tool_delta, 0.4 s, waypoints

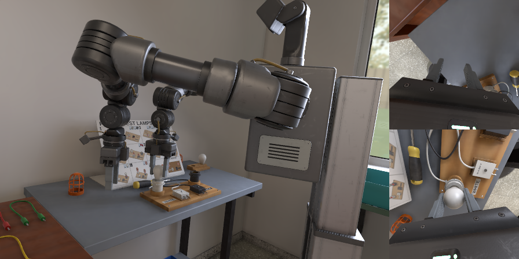R -112 301 984, -1 100 0, 93 1 -36, 43. L -232 287 789, 0 100 0, -3 0 100, 50. Base. Camera 403, 1 12 99, 100 -9 0

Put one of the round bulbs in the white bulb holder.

R500501501499500607496 L500500500500499501500 B500500500
